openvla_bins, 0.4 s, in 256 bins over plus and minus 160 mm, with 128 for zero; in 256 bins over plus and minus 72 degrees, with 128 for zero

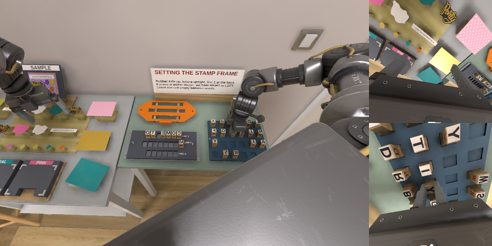R 229 40 803, 0 57 82, -3 82 -57, 20. L -517 -30 642, 0 56 83, 92 -32 22, 110. Base. Head -28 55. Camera 717, 0 -57 -82

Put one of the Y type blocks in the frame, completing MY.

123 110 100 128 125 123 0 128 128 128 128 128 128 255 128 128 128 128 128
